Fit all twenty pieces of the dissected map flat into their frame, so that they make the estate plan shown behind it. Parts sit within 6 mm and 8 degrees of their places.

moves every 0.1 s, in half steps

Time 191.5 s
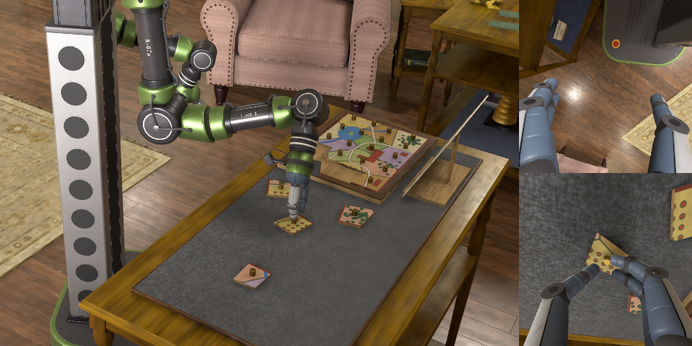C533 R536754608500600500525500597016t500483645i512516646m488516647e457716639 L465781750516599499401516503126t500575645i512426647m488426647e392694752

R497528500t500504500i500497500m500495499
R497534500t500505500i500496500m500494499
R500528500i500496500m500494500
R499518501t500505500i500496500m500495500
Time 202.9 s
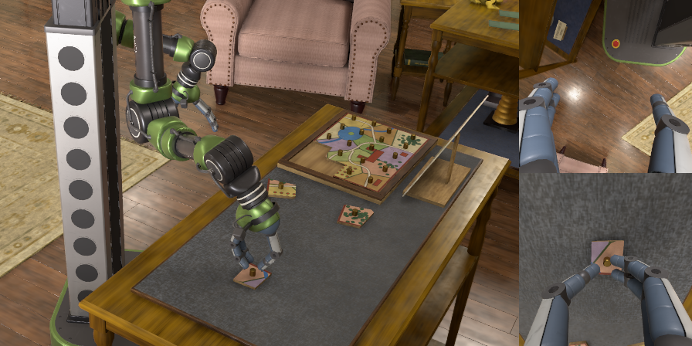C533 R513755558500600500409500541014t500484645i512515647m488515647e451716637 L464781750516599499401516503126t500575645i512426647m488426647e392694752

R499528501t500505500i500495500m500495500
R500518500t500505500i500495500m500495500
Rt500505500i500495500m500495500
Rt500501500i500499500m500499500
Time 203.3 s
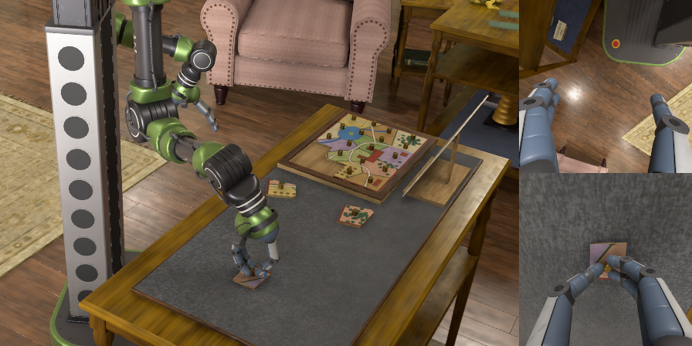C533 R513759558500600500409500541003t500489646i512510647m488509647e451716637 L464781750516599499401516503126t500575645i512426647m488426647e392694752

Rt500501499i500499499m500499499
hold
R499496501t500504499i500497499m500497499
R499478501
R500458503
R506442514500496500500
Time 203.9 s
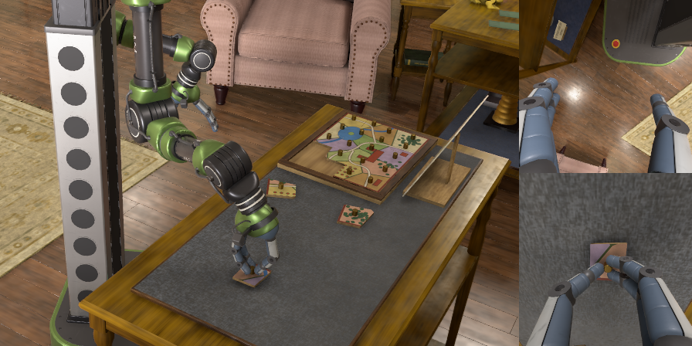C533 R513757559500600500409500541003t500490646i512510647m488509647e451716637 L464781750516599499401516503126t500575645i512426647m488426647e392694752

R511436531500490500500
R520446567500478500500
R530462599500466500500
R540478632500456500500
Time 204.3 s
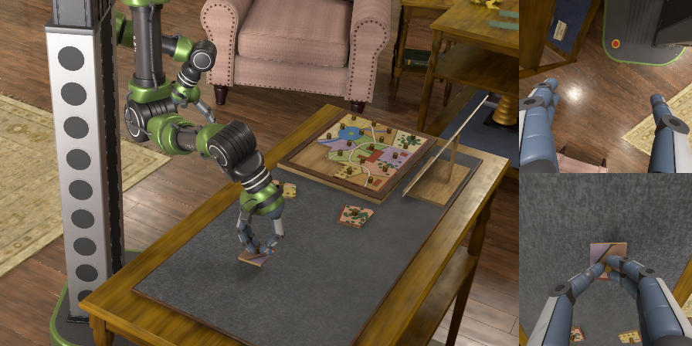C533 R516748567500600500405500532003t500490646i512510647m488509647e450716639 L464781750516599500401516503126t500575645i512426647m488426647e392694752

R545488649500450500500
R548494658500448500500
R548498660501446499500
R549498662501444499500
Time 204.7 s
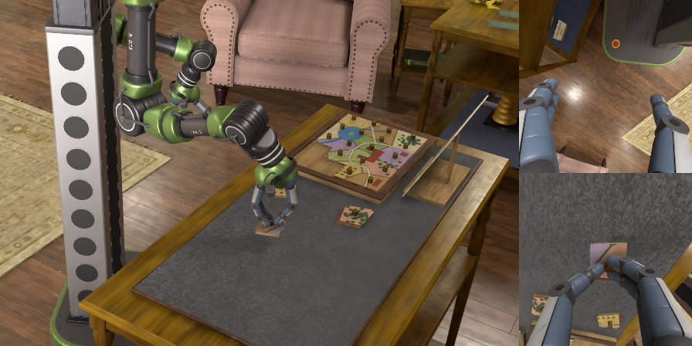C533 R523747591500600499400500505003t500490646i512510647m488509647e443716645 L464781750516599499401516503126t500575645i512426647m488426647e392694752

R549500662503444500500
R549498662501444499500
R551500663503444500500
R551498663503444500500
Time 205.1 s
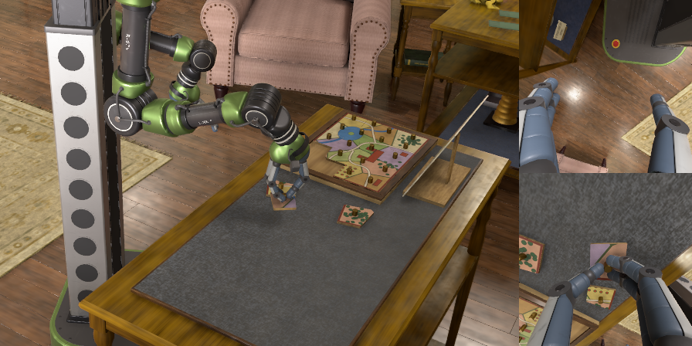C533 R531747616500600499403500474003t500490646i512510647m488509647e438715645 L464781750516599499401516503126t500575645i512426647m488426647e392694752

R551498663503444500500
R551498663503444500500
R551500663501446499500
R551498663501446499500
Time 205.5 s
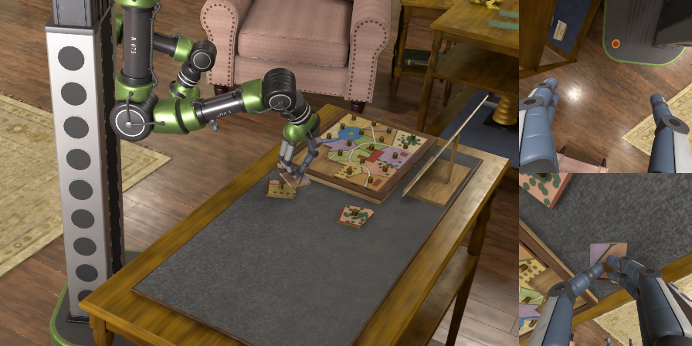C533 R539746642500600499416499446003t500490646i512510647m488509647e442716641 L464781750516599499401516503126t500575645i512426647m488426647e392694752

R551498663503446500500
R551498663503444500500
R551498663503444500500
R551504660503446500500
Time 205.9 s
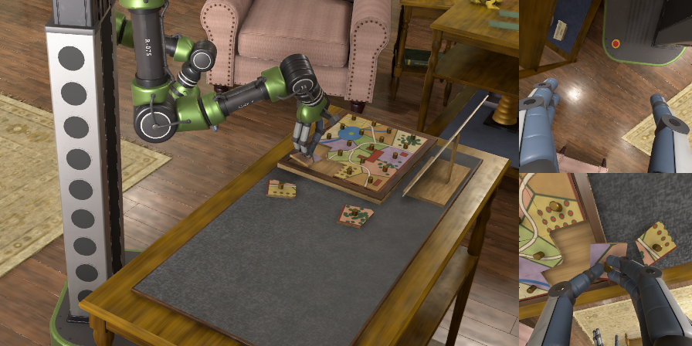C533 R546746668500600499435499424003t500490646i512510647m488509647e454716641 L464781750516599499401516503126t500575645i512426647m488426647e392694752

R548510652503448500500
R541520628503456500500
R531528601501466499500
R519530562501478499500
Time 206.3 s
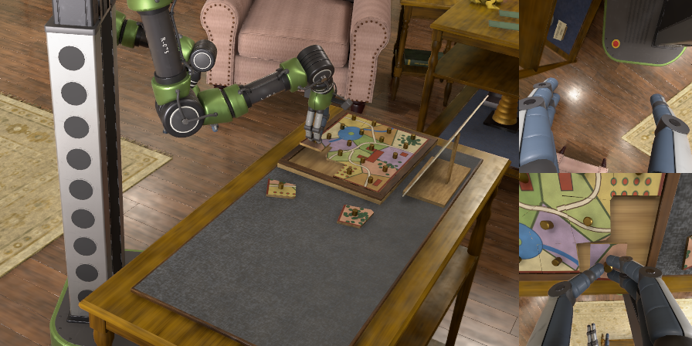C533 R553749689499600499457499410002t500490646i512510647m488509647e467714646 L465781750516599499401516503126t500575645i512426647m488426647e392694752

R510528533
hold
hold
R500502500
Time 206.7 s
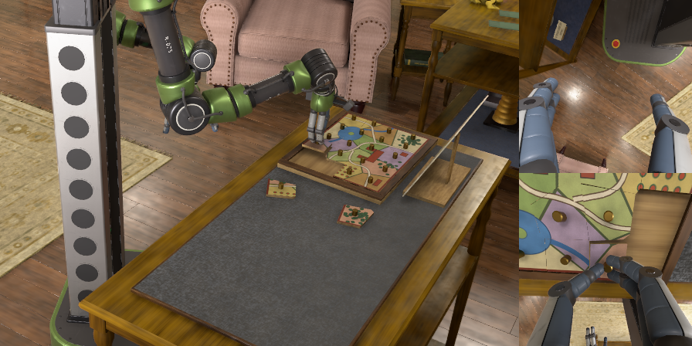C533 R554753694500600500462500408002t500490646i512509647m488509647e469714647 L465781750516599499401516503126t500575645i512426647m488426647e392694752

hold
hold
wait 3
R497498497
hold
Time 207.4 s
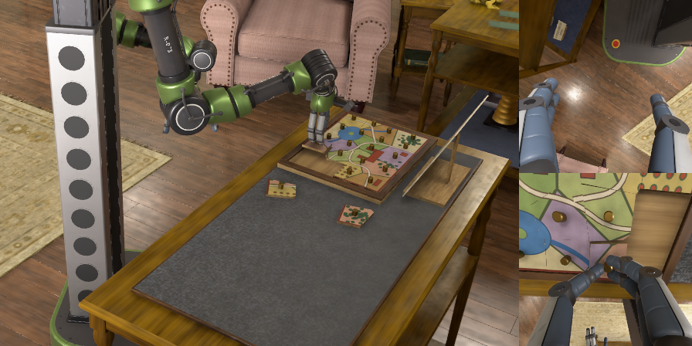C533 R554753694500600500461500408002t500490646i512510647m488509647e469714647 L465781750516599499401516503126t500575645i512426647m488426647e392694752

hold
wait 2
R500502503500498500500
R500506503
R501510504
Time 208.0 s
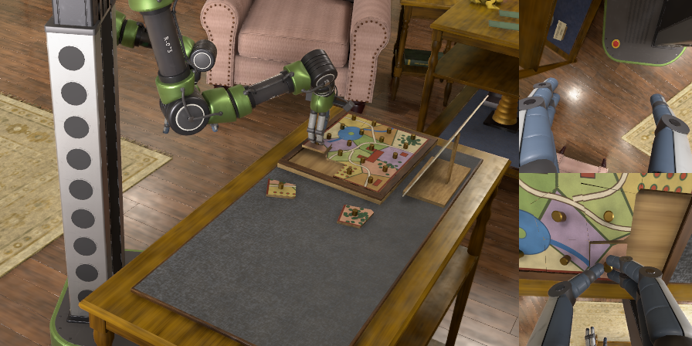C533 R554753694500600500462500407002t500490646i512509647m488509647e469714647 L465781750516599499401516503126t500575645i512426647m488426647e392694752

R501514501500498500500
R501514501
R503514500
R503510500
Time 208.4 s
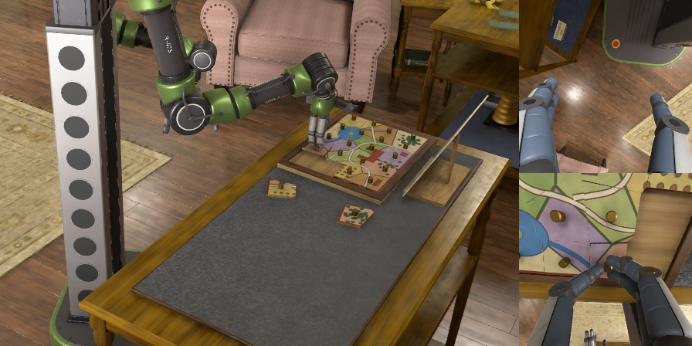C533 R555755694500600500463500407002t500490646i512510647m488509647e469714647 L465781750516599499401516503126t500575645i512426647m488426647e392694752

R501510499
Rt500500499i500500499m500500499
Rt500496500i500503500m500504500
Rt500494500i500506500m500506500
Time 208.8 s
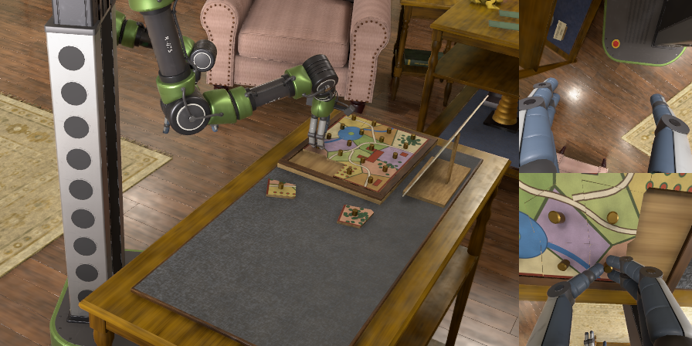C533 R555756694500600500463500407004t500489646i512510646m488510646e469714647 L464781750516599499401516503126t500575645i512426647m488426647e392694752

Rt500494500i500506500m500506500
Ri500504500
Rt500499500
hold
hold
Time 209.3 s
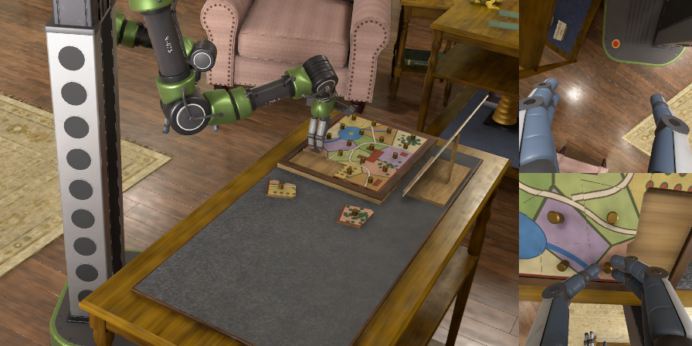C533 R555757694500600500463500407015t500483646i512516647m488516646e469714647 L465781750516599499401516503126t500575645i512426647m488426647e392694752

R500484500
R497468497
R493454487501506499500
R482452470500512500500
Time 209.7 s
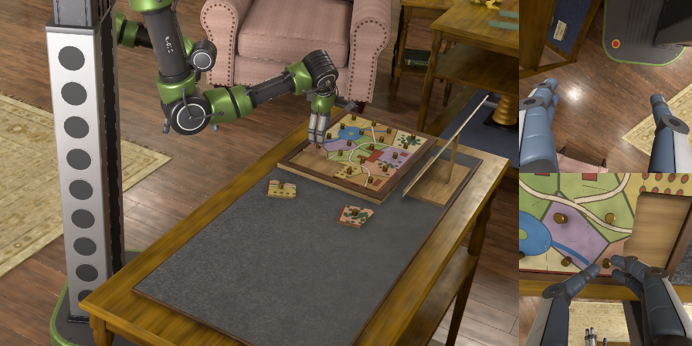C533 R555752693500600500462500408015t500484646i512516647m488516646e469714647 L465781750516599499401516503126t500575645i512426647m488426647e392694752

R465462439500526500500
R447474406500538500500
R432488376500552500500
R424498359500558500500
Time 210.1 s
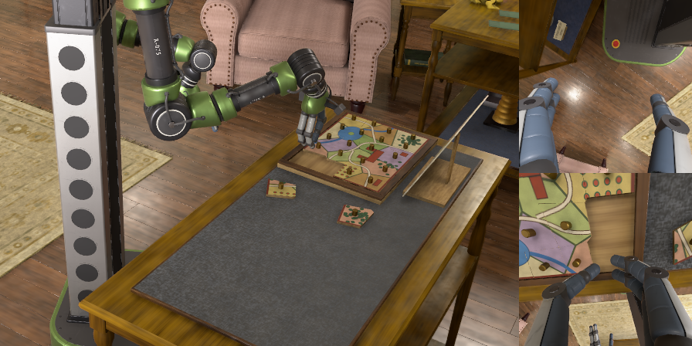C533 R547748678500600501443501418015t500484646i512516647m488516646e459715643 L465781750516599499401516503126t500575645i512426647m488426647e392694752

R418506351500562500500
R417512352500562500500
R422520361499560501500
R432526379499552501500
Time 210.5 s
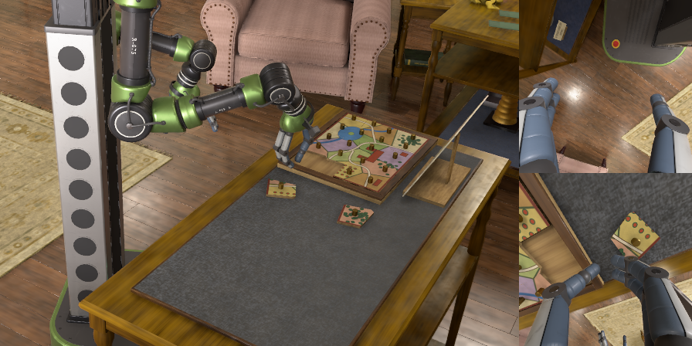C533 R535750655500600501419501441015t500484646i512516647m488516646e439715639 L464781750516599499401516503126t500575645i512426647m488426647e392694752

R450526409499538501500
R468522442497524500500
R485514470497514500500
R493508487
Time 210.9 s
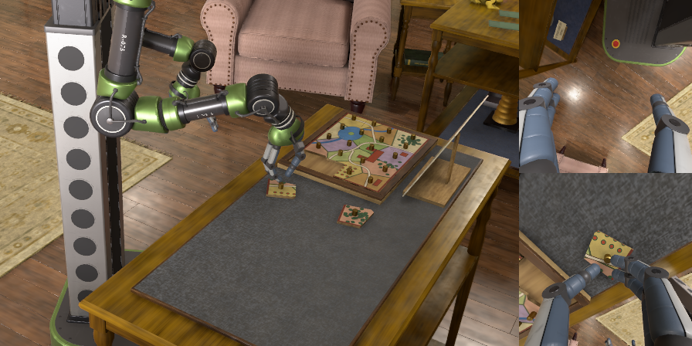C533 R529753646500600501412501453015t500484646i512516647m488516646e429714641 L464781750516599499401516503126t500575645i512426647m488426647e392694752

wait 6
R501500501
hold
hold
hold
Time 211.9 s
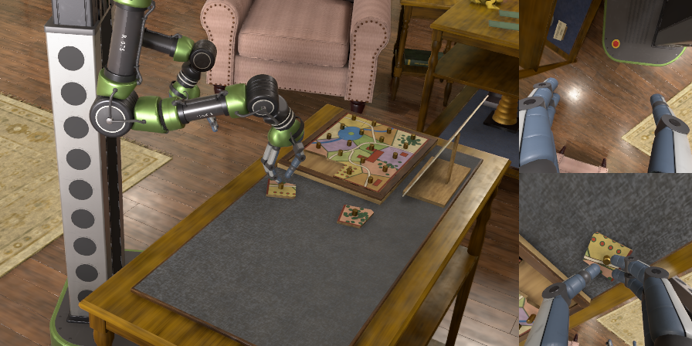C533 R529754645500600500411500454015t500484646i512516647m488516646e429714641 L464781750516599499401516503126t500575645i512426647m488426647e392694752

R500516500
R501530499t500505500i500496500m500496500
R499534499t500506500i500495500m500495500
R500528500t500506500i500495500
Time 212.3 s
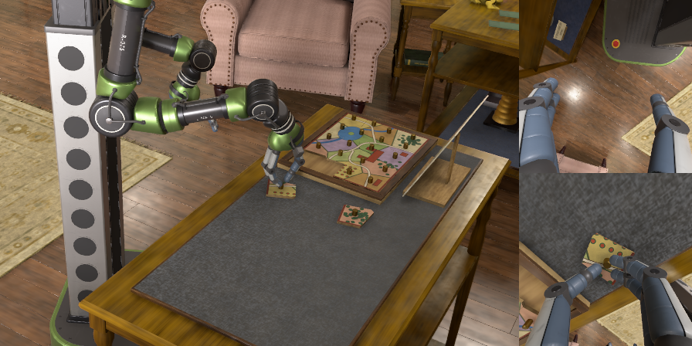C533 R530757645500600500411500454009t500487646i512513647m488513647e429714641 L464781750516599499401516503126t500575645i512426647m488426647e392694752

R500518500t500506500i500495500m500495500
Rt500503500i500495500m500495500
Rt500502499i500499500m500499500
Rt500502498i500499499
Rm500500499
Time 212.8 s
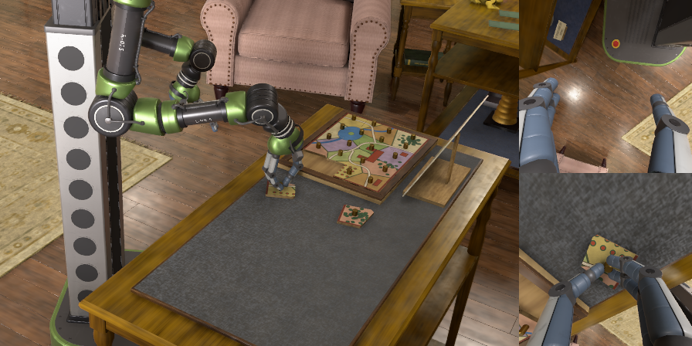C533 R530759645500600500411500454003t500490645i512510647m488510647e428714641 L464781750516599499401516503126t500575645i512426647m488426647e392694752

R500498500
R499480499
R500458500500498500500
R506440506500492500500
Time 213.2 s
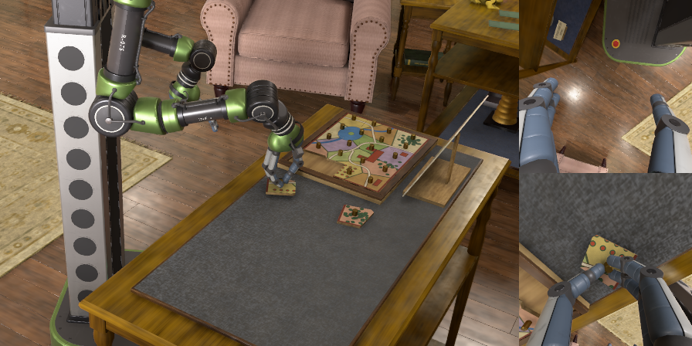C533 R529756645500600500411500454003t500491645i512510647m488511646e429714641 L464781750516599499401516503126t500575645i512426647m488426647e392694752

R517436514500482500500
R534446529500464500500
R552462542500446500500
R567478554500430500500
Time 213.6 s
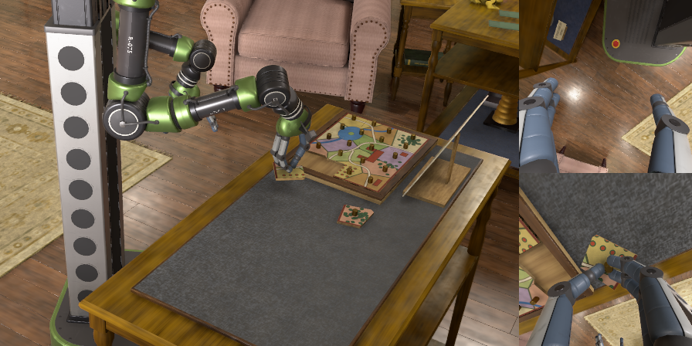C533 R535748650500600500423500437003t500491645i512511647m488511646e436715640 L464781750516599499401516503126t500575645i512426647m488426647e392694752

R576488563501420501500
R580492567501416501500
R581494569501414501500
R581500569501414499500
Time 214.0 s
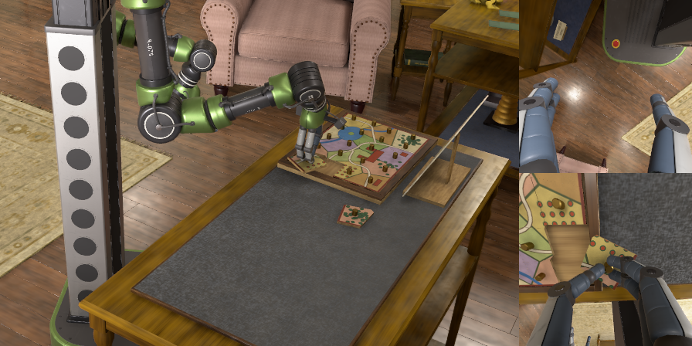C533 R548747660499600500459499409003t500491645i512511647m488511646e456716640 L465781750516599499401516503126t500575645i512426647m488426647e392694752

R577506564501418499500
R564518554501430499500
R549526542503446500500
R529530527500466500500
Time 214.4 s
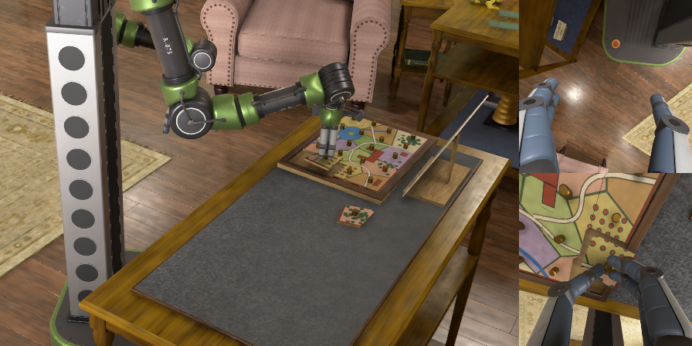C533 R558750669500600500496500400003t500491645i512511647m488511646e472713642 L465781750516599499401516503126t500575645i512426647m488426647e392694752

R514526514
R504516504
R500508500
hold
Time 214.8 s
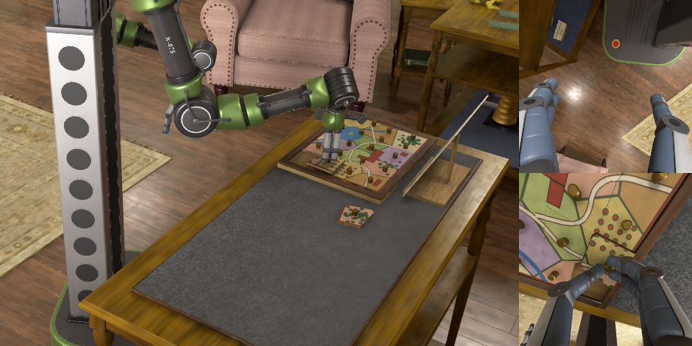C533 R559753670500600500500500400003t500491645i512511647m488511646e475712643 L465781750516599499401516503126t500575645i512426647m488426647e392694752

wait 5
R497498500
hold
hold
R499500501
R499504501
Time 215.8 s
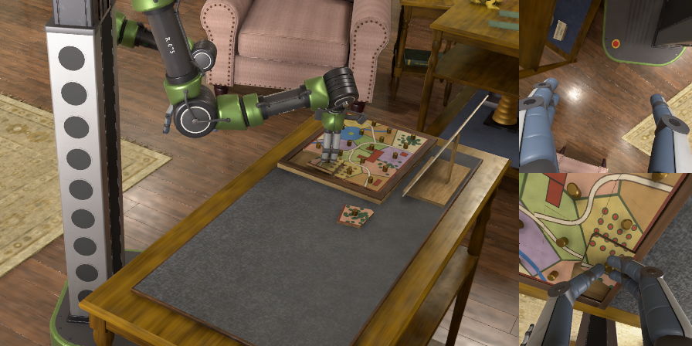C533 R559753670500600500500500400003t500491645i512511647m488511646e475712643 L465781750516599499401516503126t500575645i512426647m488426647e392694752

R499508501
R499514501
R501514501
R503512500
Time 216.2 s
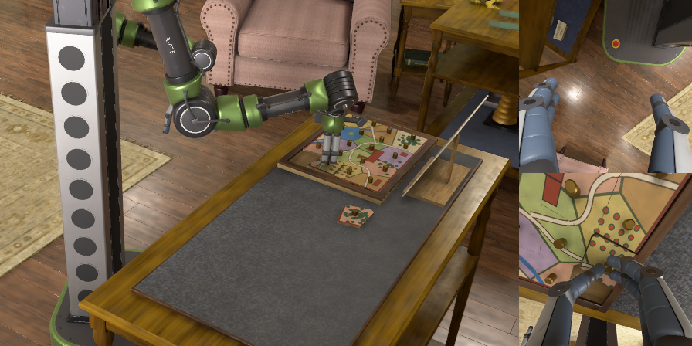C533 R559755670500600500500500400003t500491645i512511647m488511646e475712643 L465781750516599499401516503126t500575645i512426647m488426647e392694752

R503510500
R501508501
R500506500t500499500i500500499m500501500
Rt500496500i500503500m500503500
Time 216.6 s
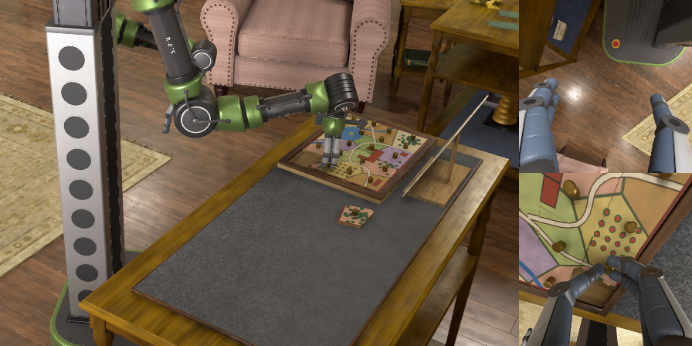C533 R560756671500600500500500400004t500490645i512511646m488511646e475712643 L465781750516599499401516503126t500575645i512426647m488426647e392694752

Rt500493500i500505500m500504500
Rm500504500
hold
R497498500
R497484500
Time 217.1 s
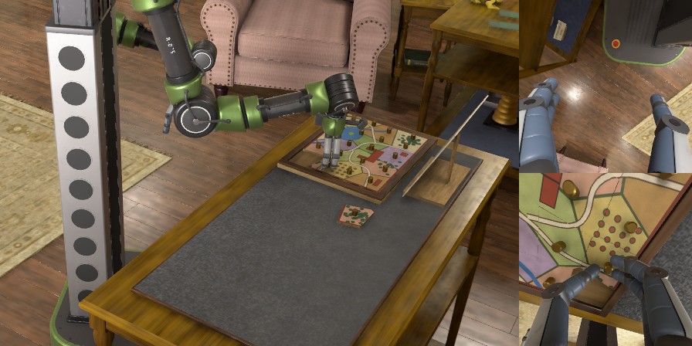C533 R560757670500600500500500400015t500484645i512515646m488515646e475712643 L465781750516599499401516503126t500575645i512426647m488426647e392694752

R499468499
R502454487
R506452469
R515460435501502501500
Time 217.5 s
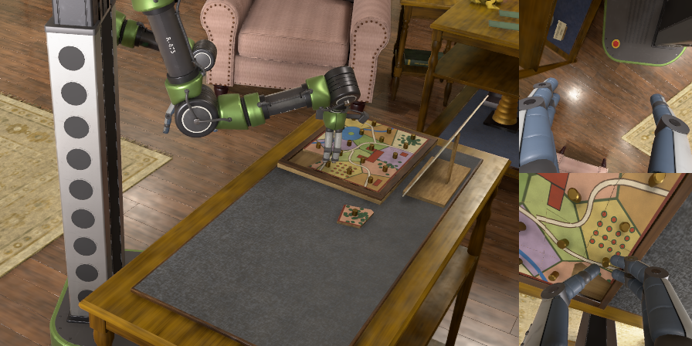C533 R560751669500600500500500400015t500483645i512515646m488516646e476712643 L465781750516599499401516503126t500575645i512426647m488426647e392694752

R522474403
R530488373500504500500
R534498355500504500500
R534506346500504500500
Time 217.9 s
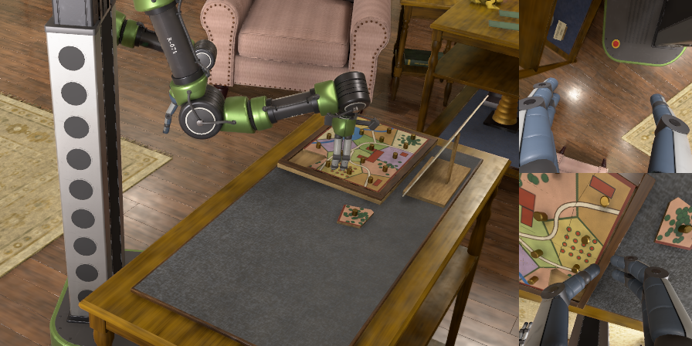C533 R564748652500600501498501400015t500483645i512515646m488516646e480711638 L465781750516599499401516503126t500575645i512426647m488426647e392694752

R537512346
R533520356499504499500
R530524373
R519524405
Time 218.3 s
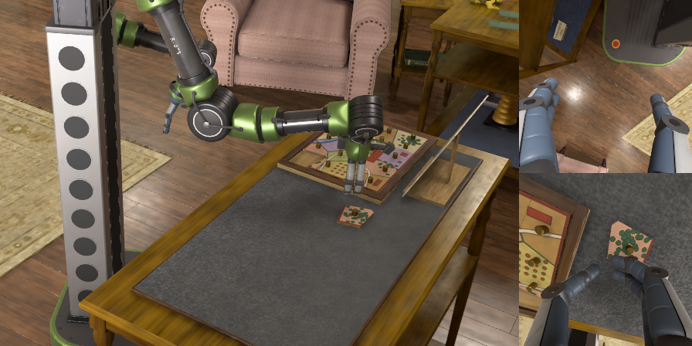C533 R570751628500600501497501400015t500483645i512515646m488516646e487708631 L465781750516599499401516503126t500575645i512426647m488426647e392694752

R512520441
R505512470
hold
hold
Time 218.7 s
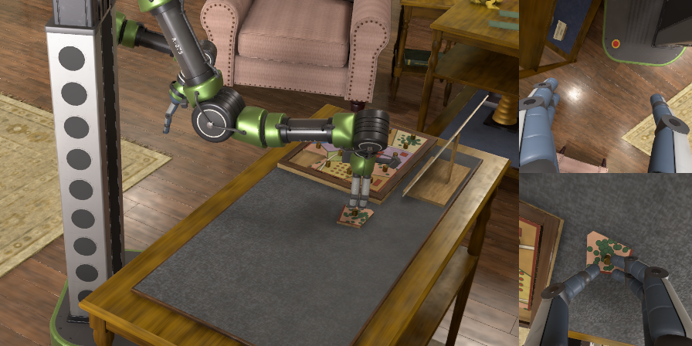C533 R572754620500600500496500400015t500483645i512515646m488516646e489706628 L465781750516599499401516503126t500575645i512426647m488426647e392694752

hold
hold
R499514501
R499526501t500503500i500496500m500496500
R499532501t500504500m500495500
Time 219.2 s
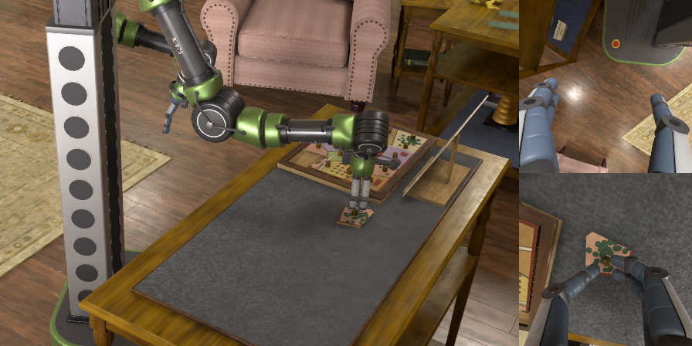C533 R572755620500600500496500400014t500484645i512515646m488515646e489706628 L465781750516599499401516503126t500575645i512426647m488426647e392694752

R499528501i500495500
Rt500504500i500495500m500495500
Rt500504500i500495500m500495500
Rt500504500i500495500m500495500
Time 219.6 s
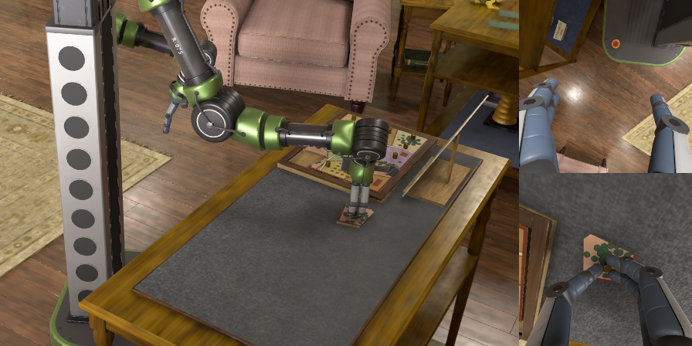C533 R572759620500600500496500400004t500488645i512509647m488510647e489706628 L465781750516599499401516503126t500575645i512426647m488426647e392694752

R497500500t500499500i500495500m500501500
Rt500502499i500498499m500498499
R497496500
R497478500t500504499m500497499
R497458503
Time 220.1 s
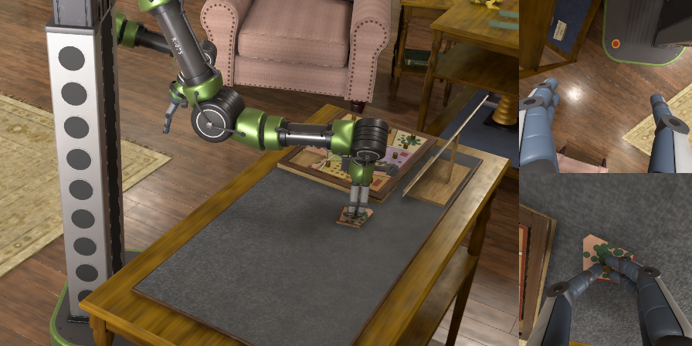C533 R572759620500600500496500400003t500489645i512508647m488509647e489706628 L465781750516599499401516503126t500575645i512426647m488426647e392694752

R494440511500502497500
R487434527500504497500
R474444556500506497500
R462460584500510500500
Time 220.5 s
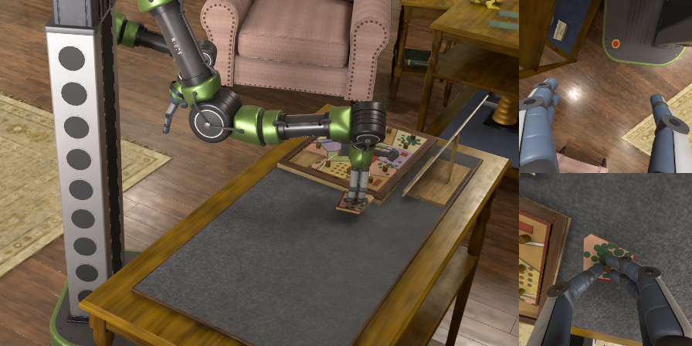C533 R571749624501600500494500400003t500489645i512509647m488509647e487707629 L465781750516599499401516503126t500575645i512426647m488426647e392694752

R451478610501512501500
R445488627500514503500
R441494634500516503500
R441496637501516501500
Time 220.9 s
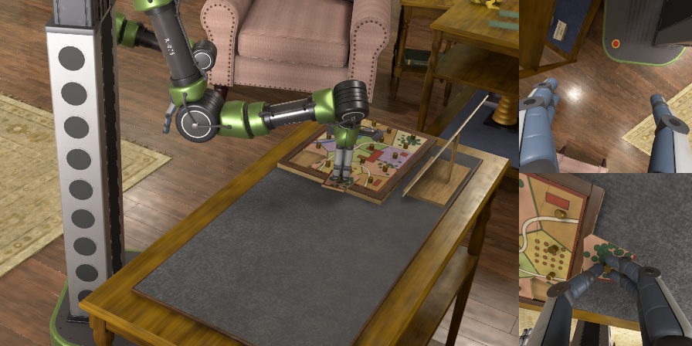C533 R563747642500600500487500401003t500489645i512509647m488509647e477712636 L465781750516599499401516503126t500575645i512426647m488426647e392694752

R439496635501516501500
R439498635503516500500
R439502632500516500500
R442508627501516499500
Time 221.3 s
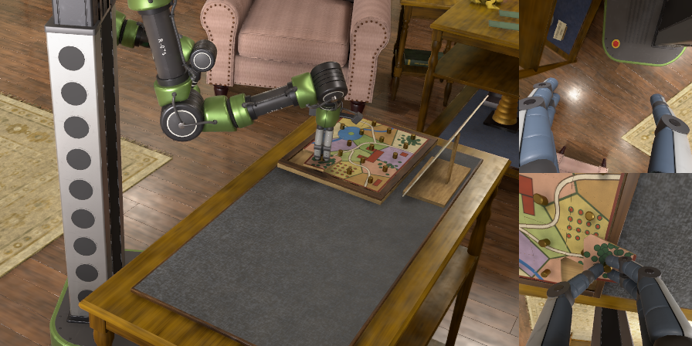C533 R553746664500600500478500402003t500489645i512509647m488509647e467714641 L465781750516599499401516503126t500575645i512426647m488426647e392694752

R454518607501512499500
R464528583503510500500
R477532551
R487528527
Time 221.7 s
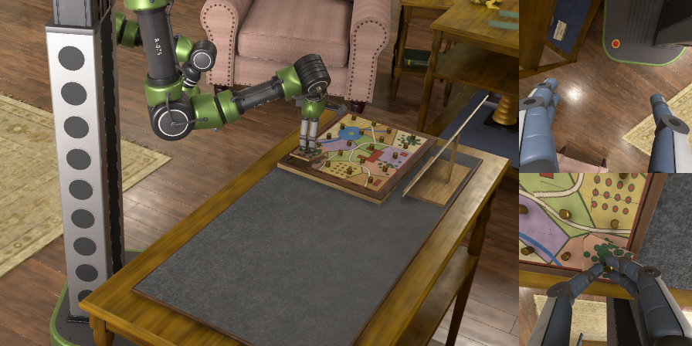C533 R547750679500600500472500404003t500489645i512509647m488509647e461715643 L464781750516599499401516503126t500575645i512426647m488426647e392694752

R494518508
hold
hold
hold
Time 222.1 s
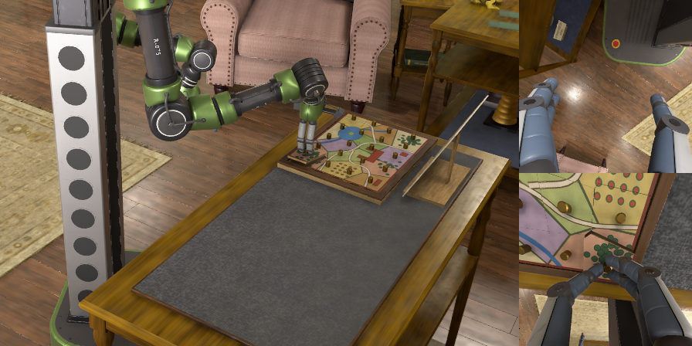C533 R546752680500600500472500404003t500489645i512509647m488509647e460715643 L465781750516599499401516503126t500575645i512426647m488426647e392694752

R500502500
R501506499
R501512499
R500516500
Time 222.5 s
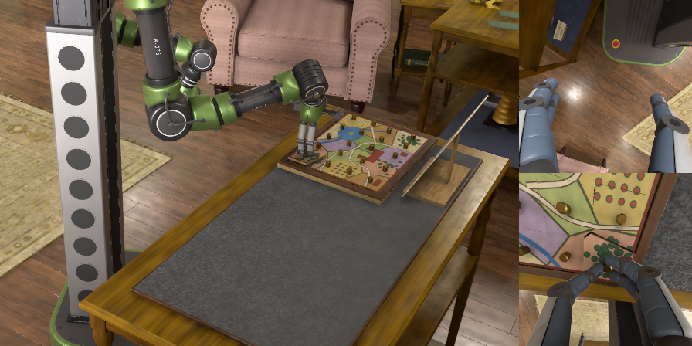C533 R547754680500600501472501404003t500489645i512509647m488509647e460715643 L465781750516599499401516503126t500575645i512426647m488426647e392694752

R499518499
R497518500t500502499i500498499
R499512499t500500499i500500499m500499499
Rt500497500i500504500m500503500
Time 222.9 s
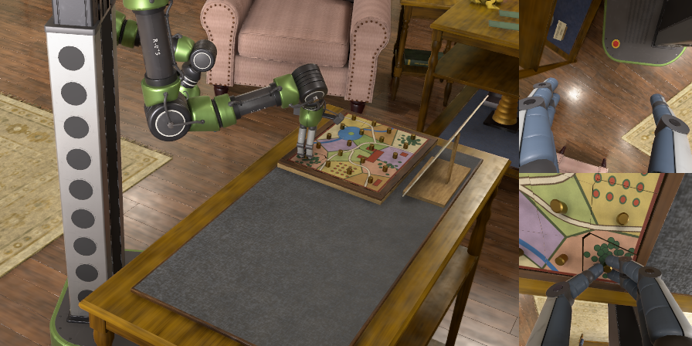C533 R546756680500600501472501404004t500488645i512509646m488509647e459715642 L465781750516599499401516503126t500575645i512426647m488426647e392694752

Rt500495500i500507500m500506500
R500502500t500495500i500507500m500506500
hold
Ri500502500
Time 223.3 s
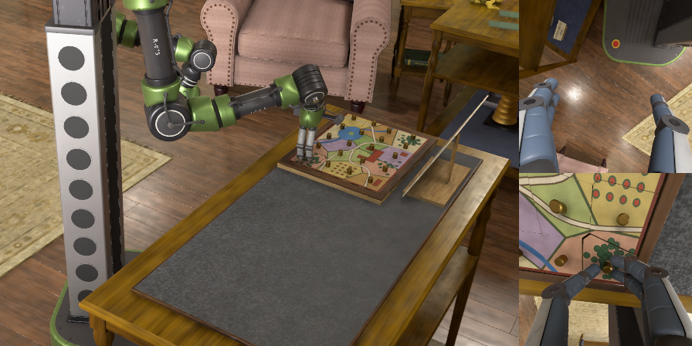C533 R547757680500600501472501404016t500483645i512516646m488515647e459715642 L465781750516599499401516503126t500575645i512426647m488426647e392694752

hold
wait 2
R497480500499500499500
R497460500t500495500i500505500m500505500
R489436497t500487500i500513500m500513500
